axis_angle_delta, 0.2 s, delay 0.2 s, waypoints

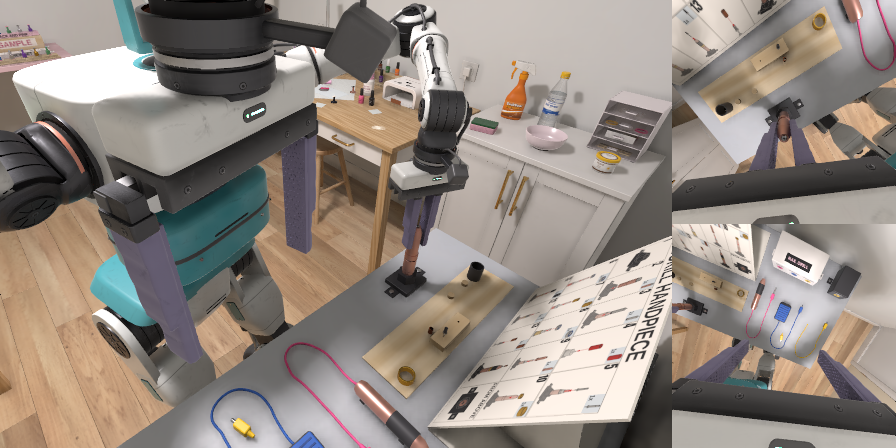R 388 -208 356, 0 0 -100, 0 -100 0, 128. L 409 210 121, 0 0 -100, -62 -79 0, 22. Base. Camera 556 -362 588, -39 69 -61, 85 52 4

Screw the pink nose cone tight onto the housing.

right position: 0.0 0.0 0.0
left position: 0.0 0.1 -0.1; rotation: 0.00 -0.01 -1.00 26.7; gripper: 0.0
base: 0.0 0.0 0.0
